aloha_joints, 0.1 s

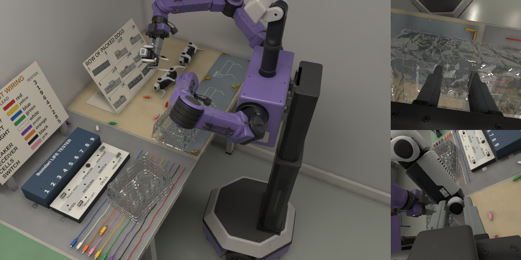R joints 116 42 78 84 -4 -78 -10, 542 -57 354, -6 81 -59, 90 -22 -39, 27. L joints 135 34 54 131 -43 -75 88, 346 96 149, 0 1 -100, 21 98 1, 41. Torso joints 721. Base. Camera -1 1267 1411, 17 -66 -74, -96 -27 2
[2.355, 0.590, 0.951, 2.281, -0.755, -1.311, 1.534, 0.44, 2.020, 0.732, 1.353, 1.458, -0.077, -1.366, -0.174, 0.28, 0.721, 0.000, 0.000, 0.000]

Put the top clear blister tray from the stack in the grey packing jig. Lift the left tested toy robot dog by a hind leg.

[2.267, 0.322, 1.018, 2.201, -0.814, -1.164, 1.697, 0.33, 2.015, 0.738, 1.359, 1.462, -0.068, -1.362, -0.180, 0.18, 0.721, 0.000, 0.000, 0.000]
